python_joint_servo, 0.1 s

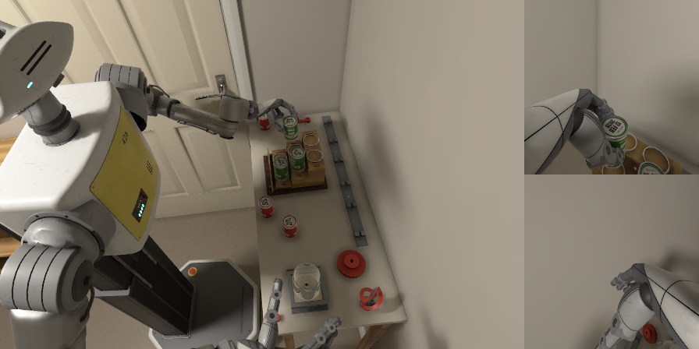R joints -13 35 20 136 -119 49 -83, 476 -256 1266, 54 84 1, 78 -50 -38, 104, tips 9 -10 133, 25 112 135, 7 113 135, -11 113 131. L joints -22 46 -13 126 -16 -53 114, 477 440 1042, 60 -25 -76, -53 -83 -15, 47, tips 13 -17 134, 26 -80 135, 7 -80 135, -11 -46 60. Torso joints 925. Base. Camera 464 -420 1894, -8 60 -80, 99 0 -11
right.servo_j([-0.220, 0.608, 0.350, 2.373, -2.073, 0.855, -1.451])
right.gripper.move(0.104)
right.move_thumb(0.009, -0.010, 0.133)
right.move_index(0.025, 0.112, 0.135)
right.move_middle(0.007, 0.113, 0.135)
right.move_ring(-0.011, 0.113, 0.131)
left.servo_j([-0.385, 0.799, -0.223, 2.199, -0.278, -0.927, 1.992])
left.gripper.move(0.047)
left.move_thumb(0.013, -0.017, 0.134)
left.move_index(0.026, -0.080, 0.135)
left.move_middle(0.007, -0.080, 0.135)
left.move_ring(-0.011, -0.046, 0.060)
torso.move(0.925)
base.move(0.000, 0.000, 0.000)

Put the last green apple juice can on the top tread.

right.servo_j([-0.222, 0.608, 0.349, 2.371, -2.071, 0.852, -1.454])
left.servo_j([-0.236, 0.793, -0.307, 2.219, -0.253, -1.074, 1.974])
left.gripper.move(0.033)
left.move_thumb(0.014, -0.040, 0.130)
left.move_index(0.025, -0.069, 0.133)
left.move_middle(0.007, -0.069, 0.132)
left.move_ring(-0.011, -0.045, 0.061)
